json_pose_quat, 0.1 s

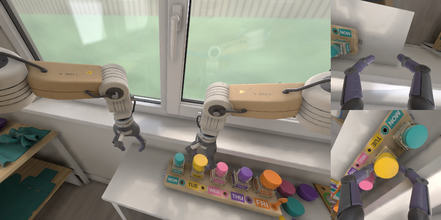R 422 -127 140, 1 -1 -100, 88 48 0, 56, tips 0 -36 146, 0 36 146. L 436 158 182, 0 0 -100, 0 100 0, 54, tips 0 35 146, 0 -35 147. Base. Camera 108 5 641, 79 4 -61, 5 -100 0
{"right": {"position": [0.422, -0.127, 0.140], "rotation": [0.006, 0.511, 0.860, -0.004], "gripper": 0.056, "thumb": [0.000, -0.036, 0.146], "index": [0.000, 0.036, 0.146]}, "left": {"position": [0.436, 0.158, 0.182], "rotation": [0.000, 0.001, -1.000, 0.000], "gripper": 0.054, "thumb": [0.000, 0.035, 0.146], "index": [0.000, -0.035, 0.147]}, "base": [0.000, 0.000, 0.000]}

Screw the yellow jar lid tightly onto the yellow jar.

{"right": {"position": [0.423, -0.128, 0.140], "rotation": [0.006, 0.338, 0.941, -0.003], "gripper": 0.060, "thumb": [0.000, -0.037, 0.146], "index": [0.000, 0.038, 0.146]}, "left": {"position": [0.436, 0.157, 0.182], "gripper": 0.053, "index": [0.000, -0.035, 0.146]}}
